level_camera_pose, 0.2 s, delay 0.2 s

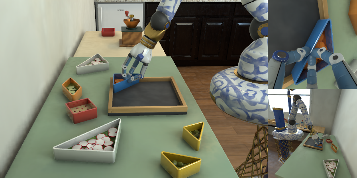R -23 407 953, -48 87 -7, -70 -34 64, 0, tips 0 -13 146, 4 3 146, -5 2 145. Base. Camera 459, 0 43 90, 100 -1 0
R494602488452587493430466564000t500500500i500500500m500500500 B500500500

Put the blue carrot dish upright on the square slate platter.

R494602489451587494431466564000t500499500i501500500m499500500
